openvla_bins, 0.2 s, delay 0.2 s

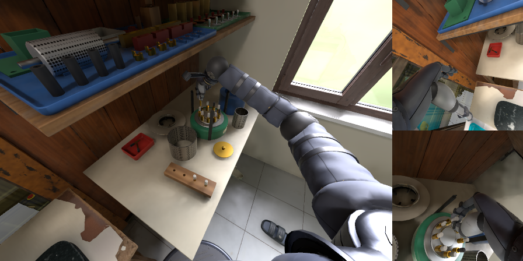R 22 -162 683, -3 62 78, -26 -76 60, 2, tips 14 37 124, 24 54 126, 6 53 124, -10 43 56, -22 42 51. L -446 62 162, 0 70 72, 23 70 -68, 96, tips 15 12 123, 21 -106 124, 4 -106 125, -13 -107 122, -28 -104 102. Base. Head -13 46. Camera 591, 0 -70 -72

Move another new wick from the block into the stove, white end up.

130 126 136 127 129 129 0 128 128 128 128 128 128 128 128 128 128 128 128 128 128 128 128 128 128 128 128 128 255 128 128 128 128 128 128 128 128 128 128 128 128 128 128 128 128 128 128 128 128
